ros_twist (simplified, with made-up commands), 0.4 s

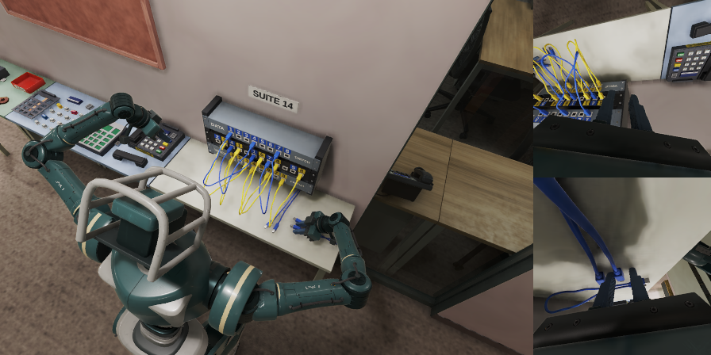R 469 -250 776, -4 67 -74, -100 -7 0, 26. L 414 288 1109, 39 -18 -90, 40 92 0, 26. Base. Camera -128 -345 1929, 54 23 -81, 44 -90 4

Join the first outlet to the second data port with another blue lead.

right_twist: {linear: {x: 0.000, y: 0.000, z: 0.000}, angular: {x: 0.00, y: 0.00, z: 0.00}}
right_gripper: {position: 0.000}
left_twist: {linear: {x: 0.000, y: 0.000, z: 0.000}, angular: {x: 0.00, y: 0.00, z: 0.00}}
left_gripper: {position: 0.026}
cmd_vel: {linear: {x: 0.000, y: 0.000}, angular: {z: 0.000}}
